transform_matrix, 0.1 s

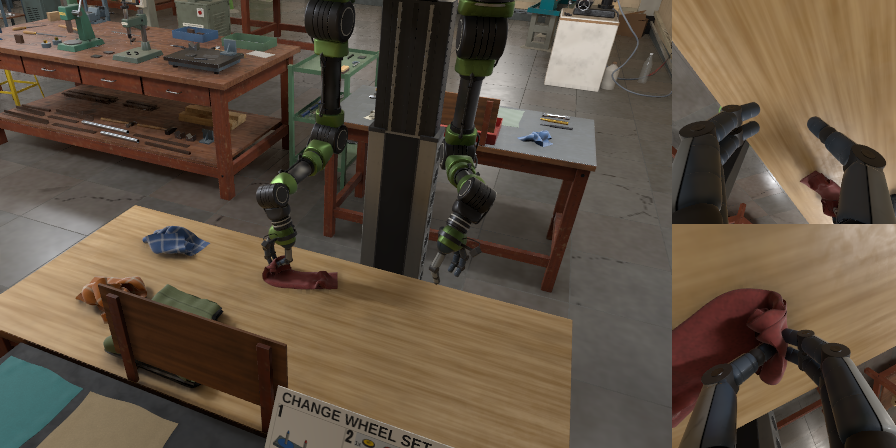R 401 -261 850, -6 -30 -95, -19 -93 31, 3, tips 0 -15 145, 12 5 147, -12 5 147. L 416 274 973, 0 0 -100, 87 -50 0, 52, tips 0 35 145, 12 -34 146, -12 -35 146. Base. Camera 1589 392 1832, -79 -30 -53, -37 93 3
right matrix: 0.980 -0.192 -0.058 0.401 -0.201 -0.933 -0.300 -0.261 0.003 0.306 -0.952 0.850; gripper: 0.003; thumb: 0.000 -0.015 0.145; index: 0.012 0.005 0.147; middle: -0.012 0.005 0.147
left matrix: 0.496 0.868 -0.002 0.416 0.868 -0.496 -0.002 0.274 -0.003 -0.001 -1.000 0.973; gripper: 0.052; thumb: 0.000 0.035 0.145; index: 0.012 -0.034 0.146; middle: -0.012 -0.035 0.146
base: 0.000 0.000 0.000

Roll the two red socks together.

right matrix: 0.988 -0.143 -0.064 0.403 -0.157 -0.888 -0.432 -0.256 0.005 0.436 -0.900 0.851; gripper: 0.000; thumb: 0.000 0.014 0.129; index: 0.012 -0.018 0.134; middle: -0.012 -0.018 0.134
left thumb: 0.000 0.035 0.146
